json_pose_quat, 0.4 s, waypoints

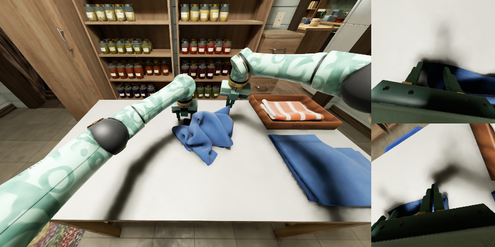R 699 -210 95, 24 -6 -97, -26 -96 0, 6. L 678 2 26, 25 -2 -97, -5 -100 1, 51. Base. Head 0 43. Camera 204 0 435, 73 0 -68, 0 -100 0
{"right": {"position": [0.699, -0.210, 0.095], "rotation": [0.016, 0.983, -0.132, 0.123], "gripper": 0.006}, "left": {"position": [0.678, 0.002, 0.026], "rotation": [0.008, 0.992, -0.023, 0.125], "gripper": 0.051}, "base": [0.000, 0.000, 0.000], "head": [-0.001, 0.752]}

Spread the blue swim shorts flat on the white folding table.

{"right": {"gripper": 0.004}, "left": {"position": [0.678, 0.002, 0.023], "rotation": [0.009, 0.992, -0.022, 0.127]}}
